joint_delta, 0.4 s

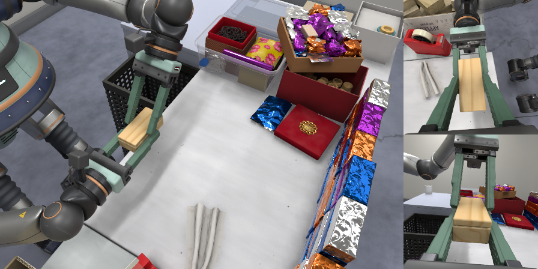R joints 43 17 -37 78 -63 59 -72, 505 58 935, 1 100 -1, 100 -1 0, 44. L joints 72 26 -45 82 -88 94 -39, 505 55 964, 0 -61 -79, -100 1 -1, 43. Torso joints 244. Camera 791 -244 1440, -27 55 -79, 88 48 4

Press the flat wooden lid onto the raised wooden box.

R501500501501502499501490 L492501495502495495497490
